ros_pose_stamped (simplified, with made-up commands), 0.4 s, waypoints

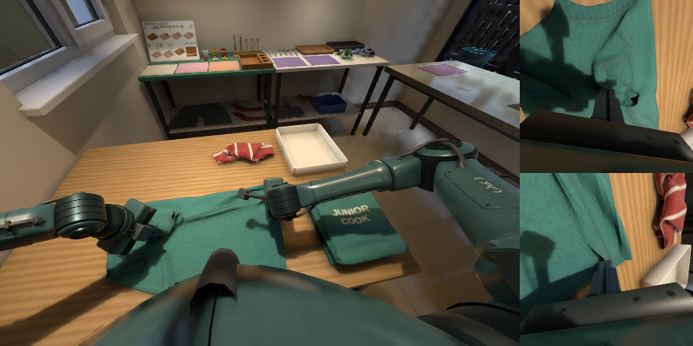R 451 -103 826, 60 0 -80, 79 -7 60, 2. L 389 228 838, 31 -12 -94, 78 -54 32, 3. Base. Head -10 46. Camera 109 -14 1311, 68 -12 -72, -17 -99 0
right_pose: {position: {x: 0.4512, y: -0.1033, z: 0.8257}, orientation: {x: 0.695, y: 0.645, z: 0.232, w: 0.218}}
right_gripper: {position: 0.0022}
left_pose: {position: {x: 0.3888, y: 0.2280, z: 0.8383}, orientation: {x: 0.871, y: 0.462, z: 0.108, w: 0.129}}
left_gripper: {position: 0.0026}
base: {forward: 0.0000, left: 0.0000, turn_left: 0.000}
head: {pan: -0.173, tilt: 0.804}

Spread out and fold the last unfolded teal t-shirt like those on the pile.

right_pose: {position: {x: 0.4591, y: -0.1044, z: 0.8349}, orientation: {x: 0.701, y: 0.652, z: 0.209, w: 0.198}}
right_gripper: {position: 0.0000}
left_pose: {position: {x: 0.4030, y: 0.2253, z: 0.8644}, orientation: {x: 0.858, y: 0.490, z: 0.103, w: 0.113}}
left_gripper: {position: 0.0015}
base: {forward: -0.0001, left: 0.0000, turn_left: 0.000}
